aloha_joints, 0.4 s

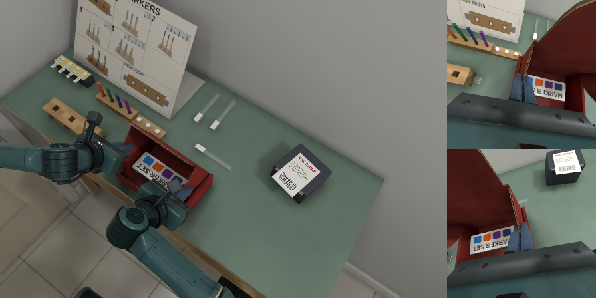R joints 80 17 -79 105 -146 95 83, 543 -12 133, 76 -2 -66, -4 -100 -1, 2. L joints 74 46 -68 116 -135 86 65, 547 177 136, 69 0 -72, 2 -100 1, 2. Torso joints 343. Base. Camera 336 -211 869, 42 23 -88, 57 -82 6
[1.300, 0.795, -1.184, 2.022, -2.355, 1.499, 1.136, 0.02, 1.403, 0.299, -1.387, 1.836, -2.553, 1.661, 1.443, 0.02, 0.343, 0.000, 0.000, 0.000]

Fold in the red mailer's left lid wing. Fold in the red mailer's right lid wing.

[1.260, 0.825, -1.207, 2.088, -2.466, 1.456, 1.182, 0.00, 1.416, 0.318, -1.472, 1.891, -2.631, 1.633, 1.527, 0.00, 0.342, 0.000, 0.000, 0.000]
